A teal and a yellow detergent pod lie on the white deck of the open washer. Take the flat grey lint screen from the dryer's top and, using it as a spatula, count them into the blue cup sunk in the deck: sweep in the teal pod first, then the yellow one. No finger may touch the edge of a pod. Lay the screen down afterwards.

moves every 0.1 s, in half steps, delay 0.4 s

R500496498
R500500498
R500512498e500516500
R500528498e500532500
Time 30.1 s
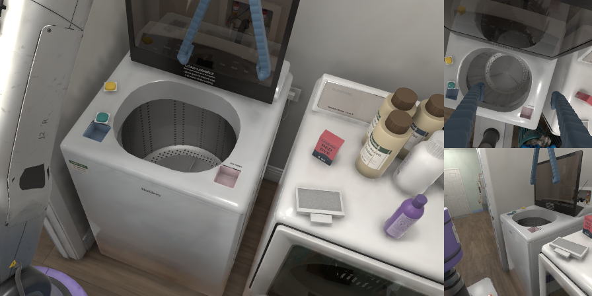C552 R516684461500600500598500481190e468542371

R498542498e500542500
R500550498e500544502
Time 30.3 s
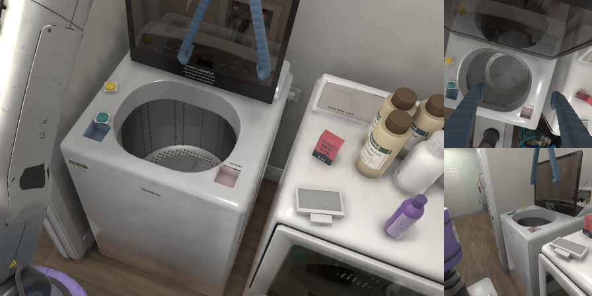C552 R517684461500600500598500481190e468542371

R500544498e500544502
R500540500e500542500
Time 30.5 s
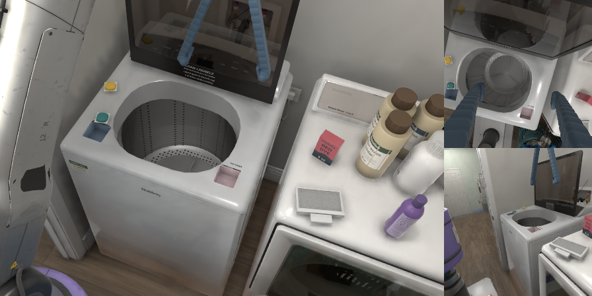C552 R517688461500600500598500481190e468545371

R500536500e500540500
R500534498e500540498
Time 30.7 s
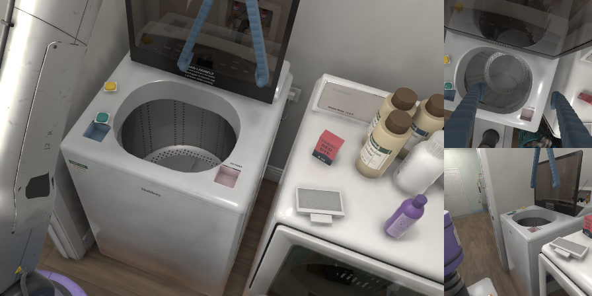C552 R516694461500600500598500481190e468550371

R500536498e500540498
R500538498e500542500
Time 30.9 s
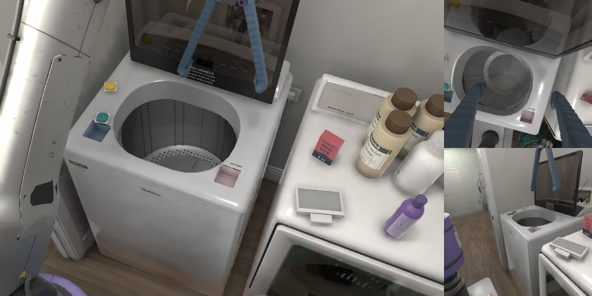C552 R516698461500600500598500481190e468554371

R500538498e500540500
R500530498e498538498
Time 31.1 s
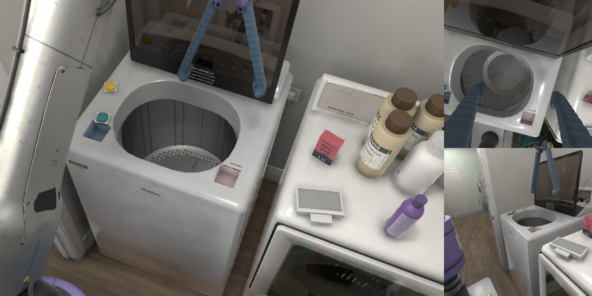C552 R517703461500600500598500481190e468559371

R500514498e498530496
hold
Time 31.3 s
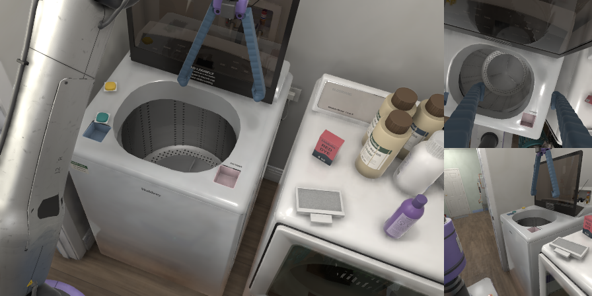C552 R516707461500600500598500481190e468563371

hold
hold
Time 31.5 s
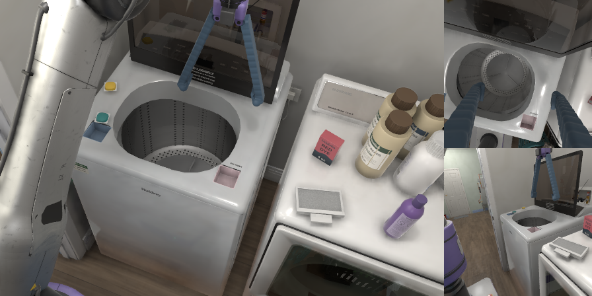C552 R517711461500600500598500481190e468567371

hold
hold
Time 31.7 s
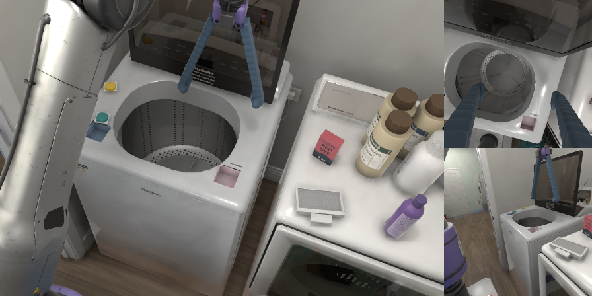C552 R517712461500600500598500481190e468569371

R501498494502504498497
R507500489501508494490
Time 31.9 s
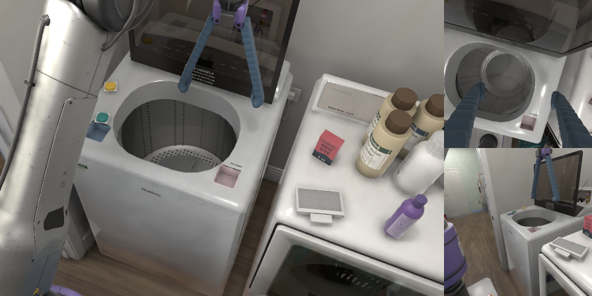C552 R517711461500600500598500481190e468569371

R516500481503512490500
R524502472505518486490
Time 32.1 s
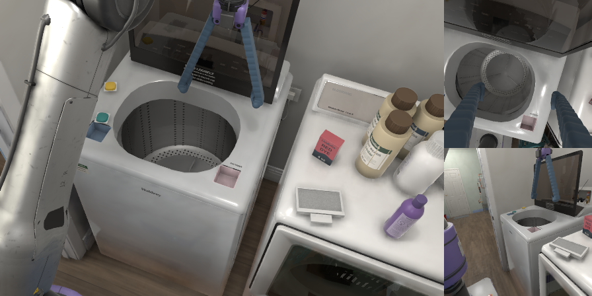C552 R517712461500600500598500481190e468569371

R531502463506524481500
R533502457506528479490
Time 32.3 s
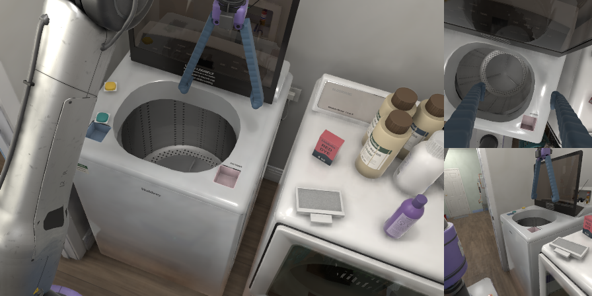C552 R517712460502600501598498478180e467568369

R537504457506530479500
R537506457506532479492
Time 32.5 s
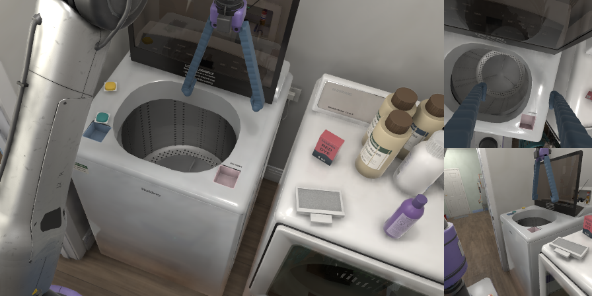C552 R520713457507600502596494472170e465566366

R537506457504532480500
R537506457504532480491
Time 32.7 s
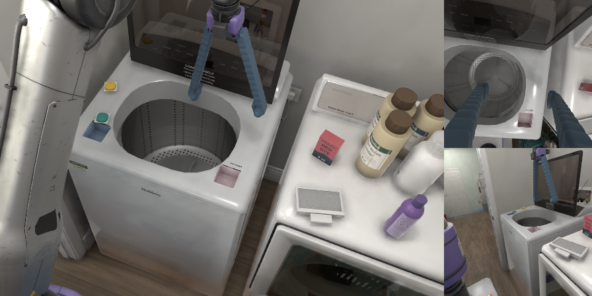C552 R524713453514599504592488462160e462562362

R538506455504532482500
R536506453506532481492
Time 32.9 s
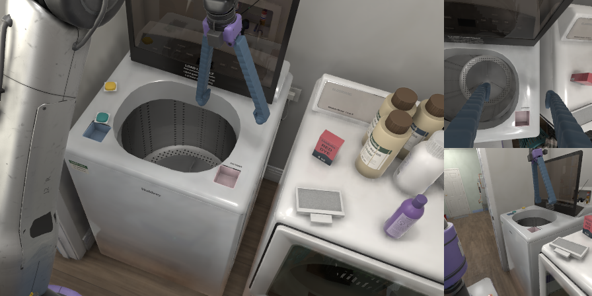C552 R528714448522597505585483451152e460560359

R538508453506532481500
R538508451507532483494
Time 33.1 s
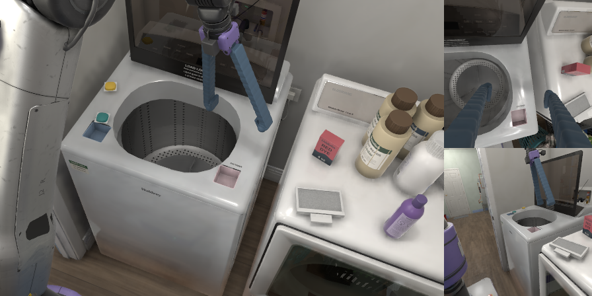C552 R532715444529596503577478441143e458559357

R542510450509532483500
R542510446509532483494
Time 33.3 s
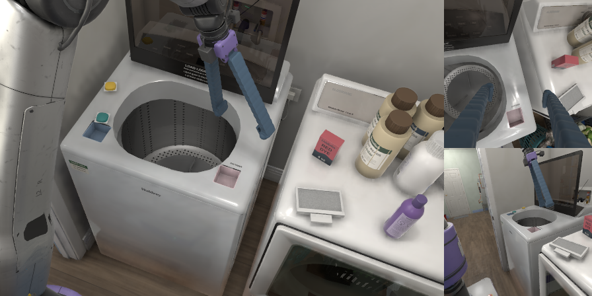C552 R536716439536593502568476431135e457558356

R540510447511532483500
R542512446511532483495
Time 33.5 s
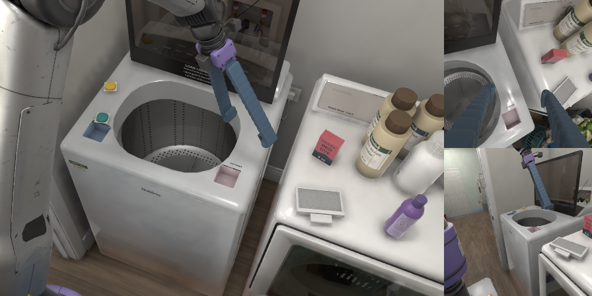C552 R540717434541591500558474423129e457557355

R542514444513532483500
R544514444514530481496
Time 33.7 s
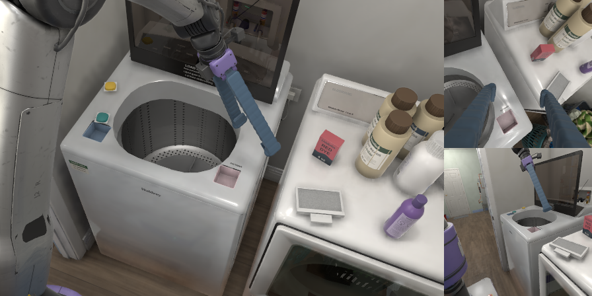C552 R545719428546589499547474416123e457557354

R545514440514528481500
R545514440516526481497
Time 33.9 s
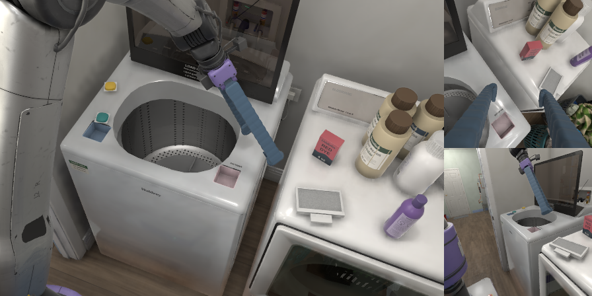C552 R549721423551586497535476410118e458557354

R542516444516524481500
R540516447516520479500
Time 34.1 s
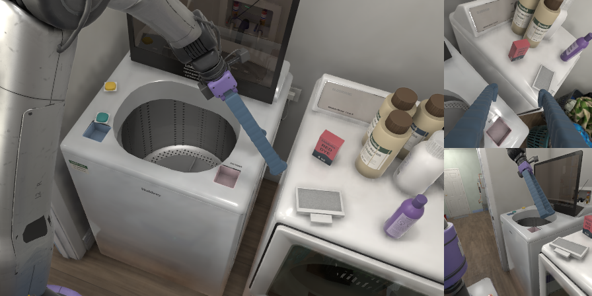C552 R554722417556583496523479405114e459557354

R538514449516518479500
R536514451516514479500
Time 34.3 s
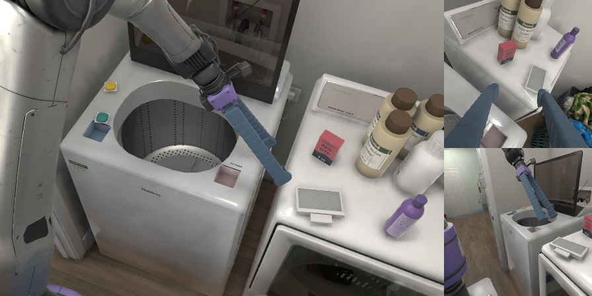C552 R559724411561579495513484402111e460558354

R529510461512510481500
R520508474507506487500
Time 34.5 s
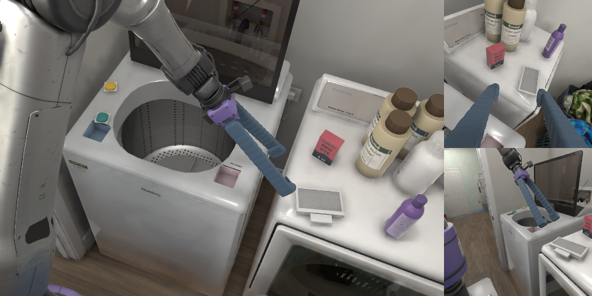C552 R564726405566575495505490401111e462559355

R511504487503504494500
hold
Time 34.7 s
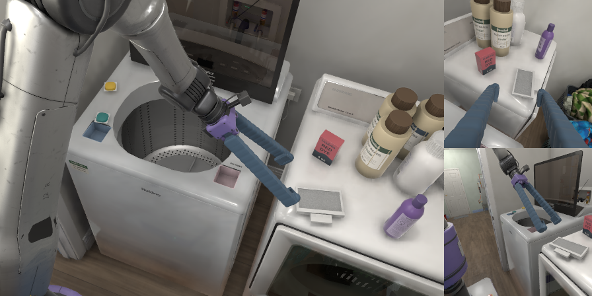C552 R568728399571570496499496400111e464560357

hold
hold
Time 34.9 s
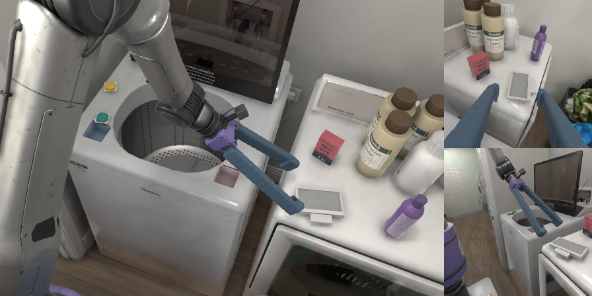C552 R570730397575567497497499400111e466562359

R500498498
hold
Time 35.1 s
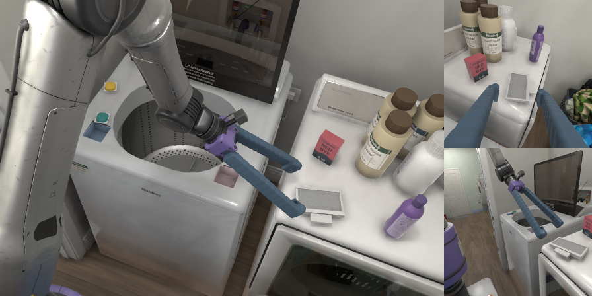C552 R571730396575566497496500400111e466562359

hold
R500496496
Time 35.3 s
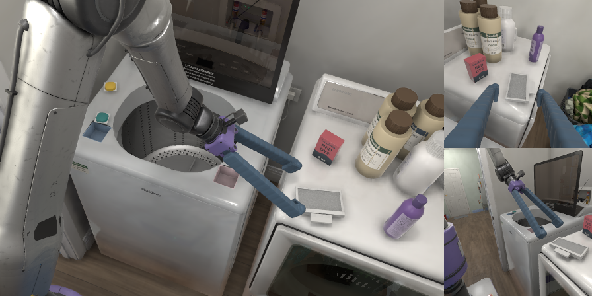C552 R571730396575566497496500400111e466562360

R500494496
hold
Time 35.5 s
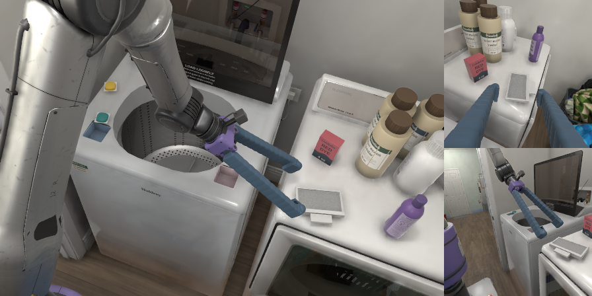C552 R571730396575566497496500400111e466562360

hold
hold
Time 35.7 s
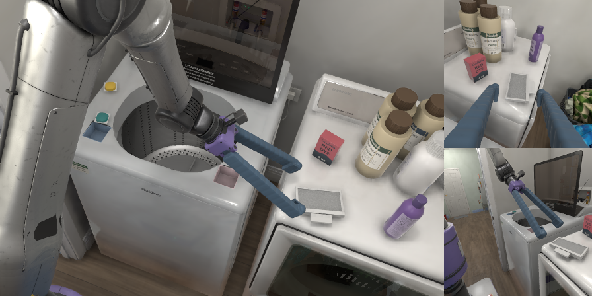C552 R571730396575566497496500400111e466562360

R506502500500500498500
R514508499500500496500
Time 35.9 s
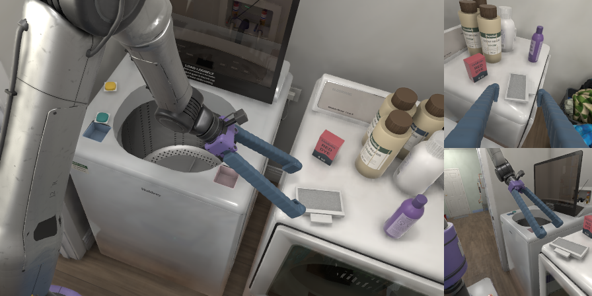C552 R571729396575566497496500400111e466562359

R528520500500500494500
R536528499499500492500
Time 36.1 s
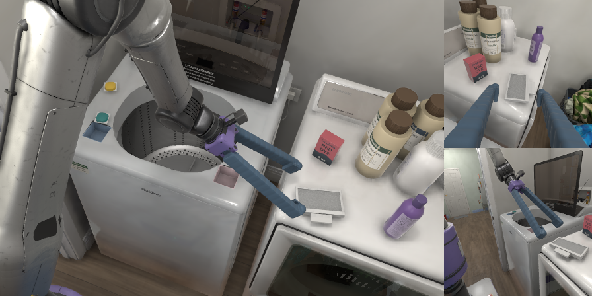C552 R571729396575566497496500400111e466562359

R532532499
R520532500502500496500
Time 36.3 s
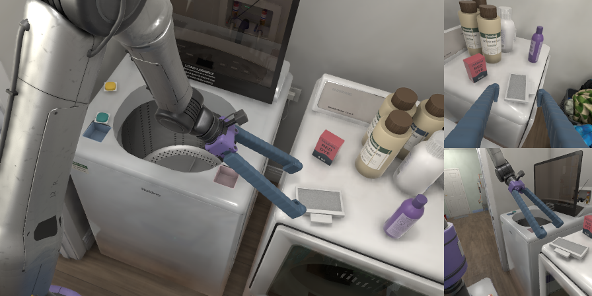C552 R572730396576565497496500400111e468563361

R510526499
R506518500
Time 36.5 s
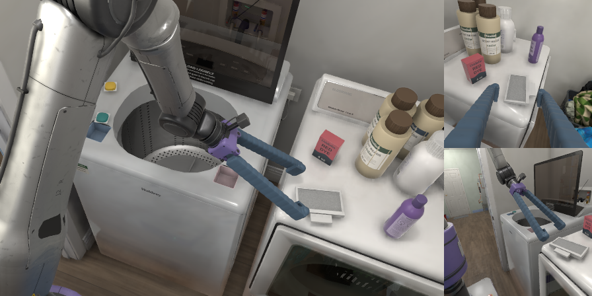C552 R576734396578563496495500400111e471567365

R502508498
hold
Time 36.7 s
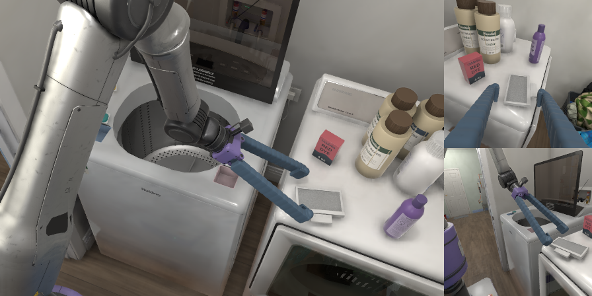C552 R578738396578562496495500400111e475570368

hold
hold
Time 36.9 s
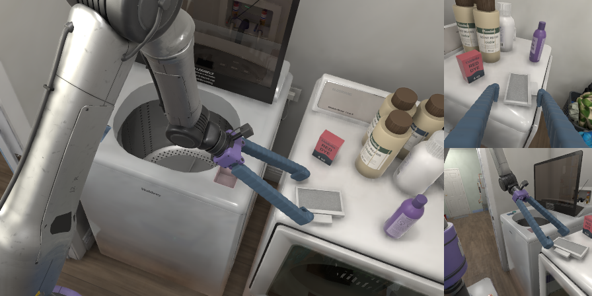C552 R579740396579562496495500400111e476572370

R500496498500500500460
R500496498500500500460
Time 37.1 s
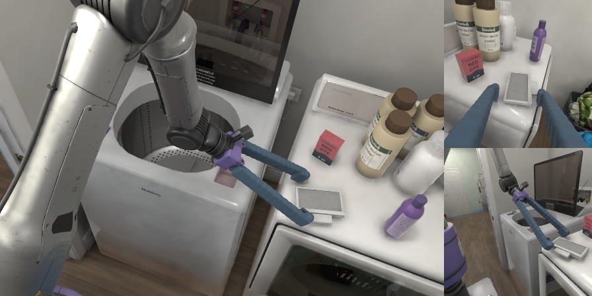C552 R579741396579562496495500400111e477573370

R500498498500500500460
R500498500500500500480
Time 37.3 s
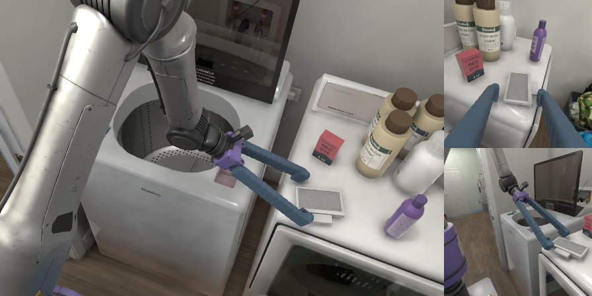C552 R579741396579562497495500400111e477573370

hold
hold
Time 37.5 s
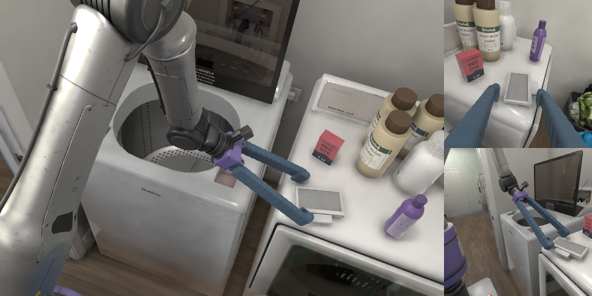C552 R579740396579562496495500400086e477573370

R498492500500500500490
R496480500500500500490
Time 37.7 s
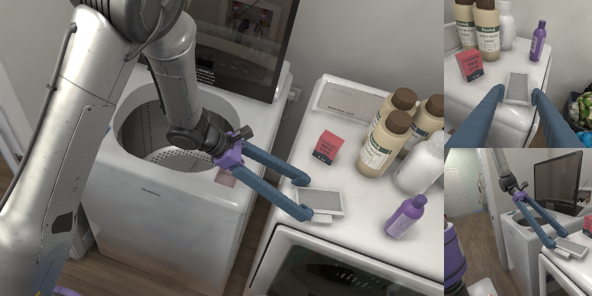C552 R579740396579562496495500400081e477573370

R486460505500498500490
R475440510498498502500
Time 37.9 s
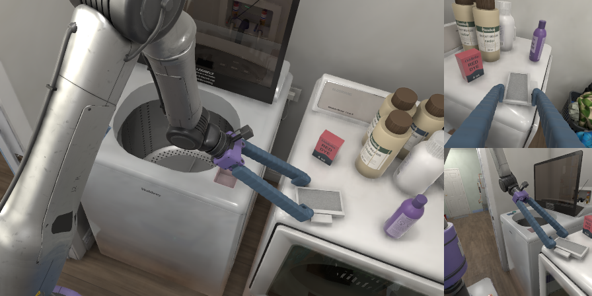C552 R579740396579562496495500400081e477573370

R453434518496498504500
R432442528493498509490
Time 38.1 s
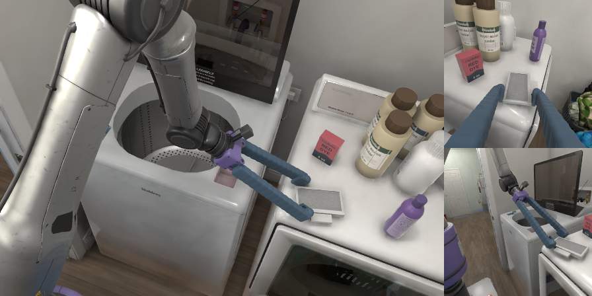C552 R579739396579562496495500400081e476571369

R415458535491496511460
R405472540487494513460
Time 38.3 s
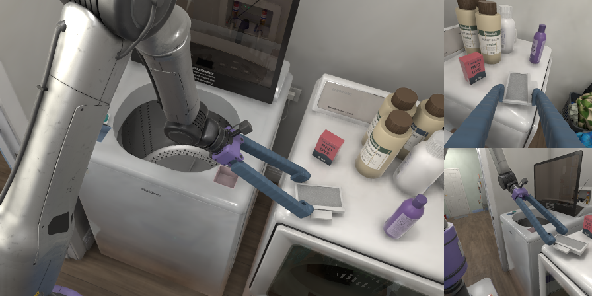C552 R576733397578562497496500400083e471567365

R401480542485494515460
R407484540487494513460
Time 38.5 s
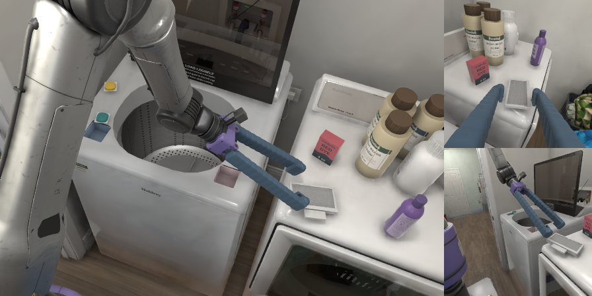C552 R569727400577564496497497400082e464562361

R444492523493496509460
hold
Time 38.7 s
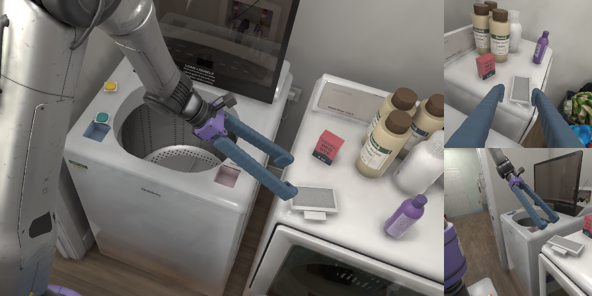C552 R559723404574567495500493400059e457559359

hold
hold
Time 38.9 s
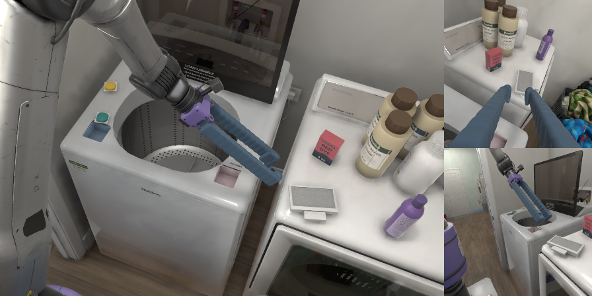C552 R549722409571570493503488401024e451558359

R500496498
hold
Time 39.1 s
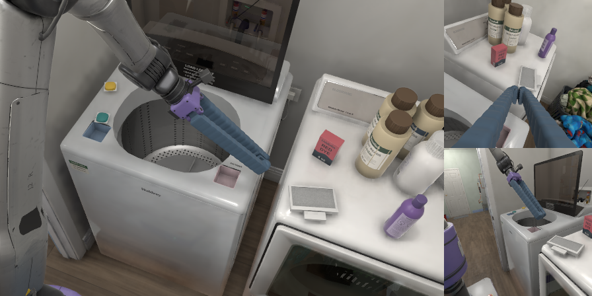C552 R547722410571570493503487401000e450558359

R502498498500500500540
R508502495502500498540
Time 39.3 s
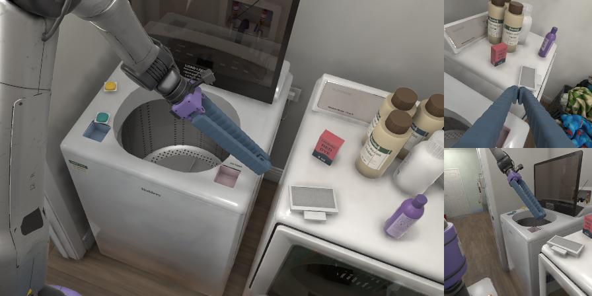C552 R546722410570571493503487401000e451558359

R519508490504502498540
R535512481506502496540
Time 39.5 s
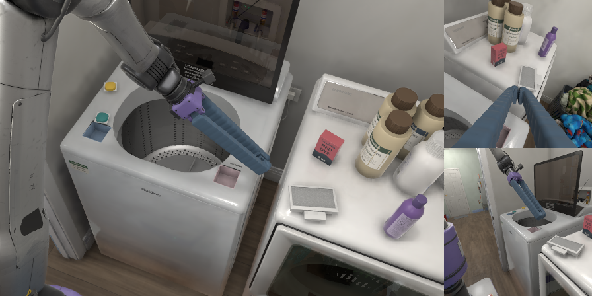C552 R547722409570571493503487401000e451558359

R548518476507502493540
R554524473509502491540
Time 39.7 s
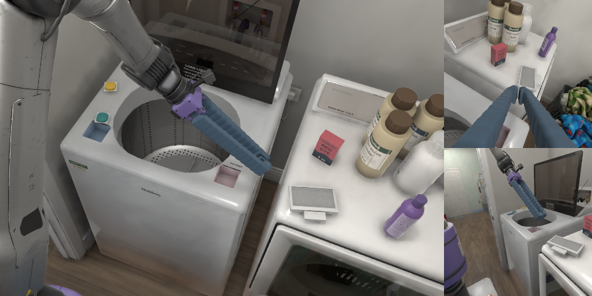C552 R547722409571571493503487401025e451558359

R558526471509502491528
R562524469509502491500
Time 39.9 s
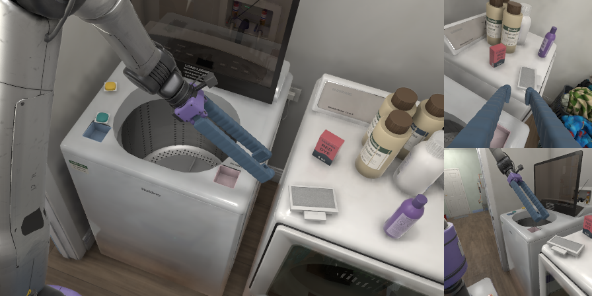C552 R551724408571570494502489401058e453559360

R560526469507502489500
R558526473507502489500
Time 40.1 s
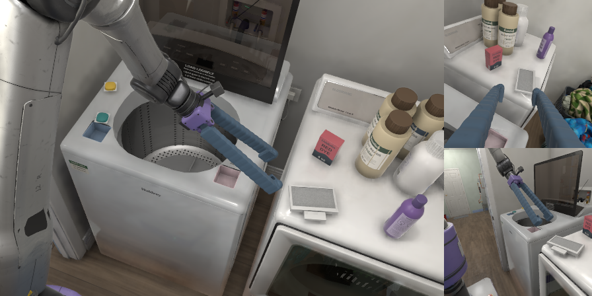C552 R557727405573568495501492400098e457560361

R547530480505502492500
R531530485503502494500
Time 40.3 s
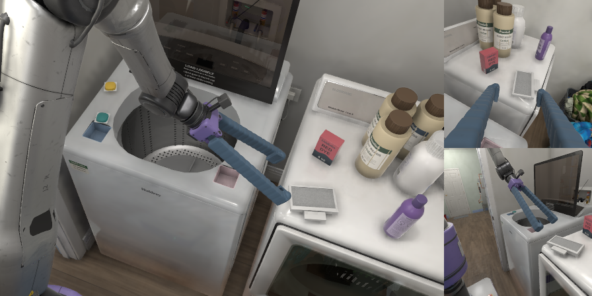C552 R564730402575566497500496400110e462562362

R516528495
R506524498
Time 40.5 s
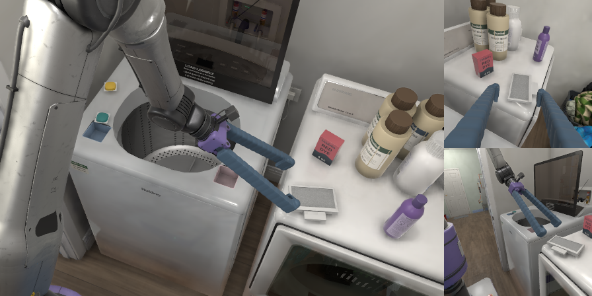C552 R570733399577563498499498400110e467565365

R504512498
R500504498
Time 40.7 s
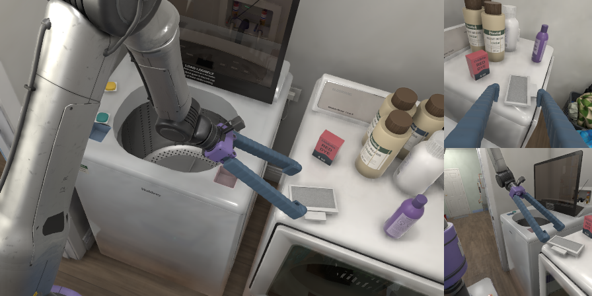C552 R574736397579562499499500400110e472569368

hold
hold
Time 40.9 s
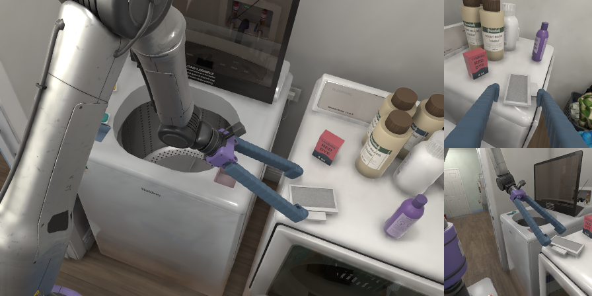C552 R575740397579561498498500400110e474571370

hold
hold
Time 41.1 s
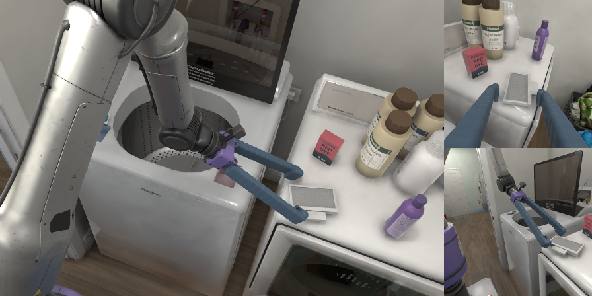C552 R575740397579561498498500400110e474572371

R500496498500500500460
R500496498500500500460
